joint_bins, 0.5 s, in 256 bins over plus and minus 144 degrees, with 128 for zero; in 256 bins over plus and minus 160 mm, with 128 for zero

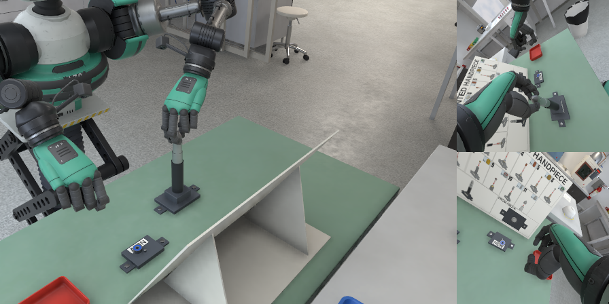R joints 96 70 -77 118 -113 71 -129, 530 -235 153, 3 7 -100, 100 0 3, 11, tips 17 28 106, 18 66 107, 6 43 75, -9 40 66, -21 39 60. L joints 121 38 -103 97 119 -54 -19, 503 13 183, 0 0 -100, -29 96 0, 11, tips 14 -33 124, 24 -60 126, 6 -58 125, -10 -40 59, -21 -40 53. Torso joints 220. Base. Camera 1066 -528 656, -51 66 -55, 76 64 6

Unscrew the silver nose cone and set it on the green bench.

128 128 128 128 128 128 128 31 128 128 128 128 128 128 128 128 128 128 128 128 128 128 128 146 120 113 139 105 129 196 0 128 128 128 128 128 128 128 127 128 128 127 127 128 127 127 127 128 128 128
